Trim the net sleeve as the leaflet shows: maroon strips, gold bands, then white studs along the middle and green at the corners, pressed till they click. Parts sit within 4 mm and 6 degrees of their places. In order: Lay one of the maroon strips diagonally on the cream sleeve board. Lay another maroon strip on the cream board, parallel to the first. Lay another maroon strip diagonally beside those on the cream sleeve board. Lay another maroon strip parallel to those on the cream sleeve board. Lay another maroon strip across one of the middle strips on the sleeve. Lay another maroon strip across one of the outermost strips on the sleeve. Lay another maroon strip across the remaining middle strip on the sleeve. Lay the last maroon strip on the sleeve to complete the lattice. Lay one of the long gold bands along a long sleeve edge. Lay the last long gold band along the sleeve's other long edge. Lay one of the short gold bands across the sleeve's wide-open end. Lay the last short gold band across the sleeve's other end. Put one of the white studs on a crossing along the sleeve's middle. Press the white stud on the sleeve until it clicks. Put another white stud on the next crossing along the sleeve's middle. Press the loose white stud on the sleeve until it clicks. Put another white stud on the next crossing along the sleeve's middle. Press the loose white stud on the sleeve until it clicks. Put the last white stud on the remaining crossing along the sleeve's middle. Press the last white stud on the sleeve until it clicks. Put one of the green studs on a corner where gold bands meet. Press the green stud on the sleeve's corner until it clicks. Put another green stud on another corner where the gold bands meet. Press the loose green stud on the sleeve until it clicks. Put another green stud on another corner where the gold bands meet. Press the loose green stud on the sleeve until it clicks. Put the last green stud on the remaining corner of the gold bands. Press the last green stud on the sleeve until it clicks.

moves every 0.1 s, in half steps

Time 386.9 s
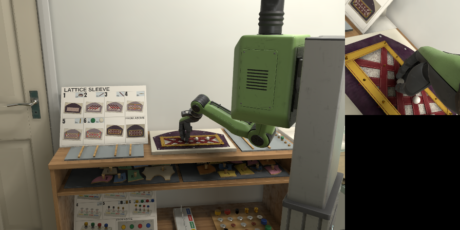C516 R512628596498600504458496591010t515533625i524557626m507559626r490540566e586603538

Rt500504499i499499500m500498499r500500499
Rr500500497
Rt500506499i499498499m500497499
R500498497r500500497
R500496500r500500497
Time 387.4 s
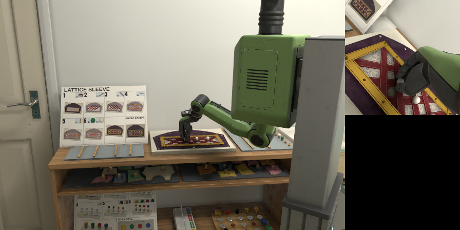C516 R512628596498600504458496591009t515534624i524558626m506559626r490540563e586603538

R500494500r500501498
hold
hold
hold
R500494500t500502499i500499499m500498499
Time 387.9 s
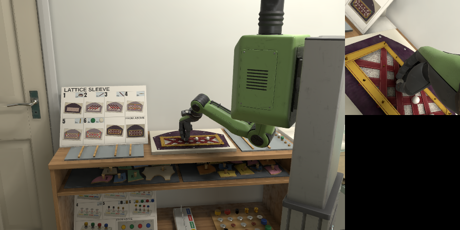C516 R513627596498600504458496591008t515534625i524557626m506558626r490541561e586603538

R499490499t500501500i500501500m500501500
R499488499t500498500i500502500m500502500
R500490500500502500500t500496500i500504500m500504500
R500484506t500492500i500509500m500508500r500499502
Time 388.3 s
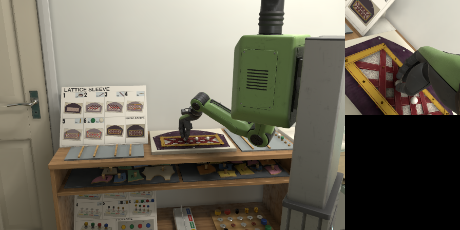C516 R512625596498600504459496591011t515533624i524559625m506560625r490541561e586602539

R499476511501504501500r500499503
R498470528504508504500i500505500m500504500r500499504
R500472545504514504500
R516488569501524501500
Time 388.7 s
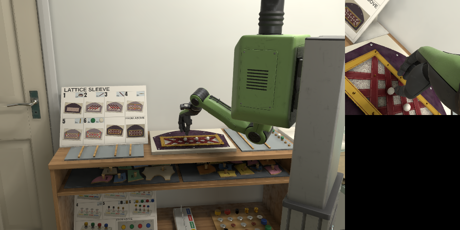C516 R512620601496600506464493593024t515527624i524566625m506566625r490540565e584600543

R530504583497532497500r500500501
R534510574496530496500
R529506554497522497500
R518502527500512500500
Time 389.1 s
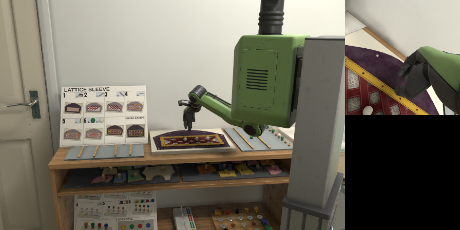C516 R518621616499600504483496598024t515527624i524566625m506566625r490540566e583595551

R508498509
hold
hold
hold
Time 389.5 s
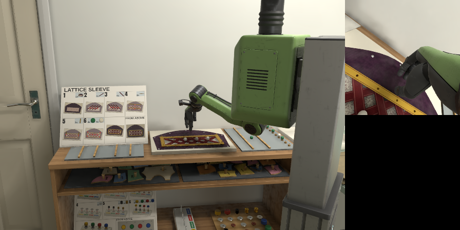C516 R519621617499600504485495599024t515527624i524566625m506566625r490540566e584595552

B500500494
B500500483
B500500468
R503500500 B500500456
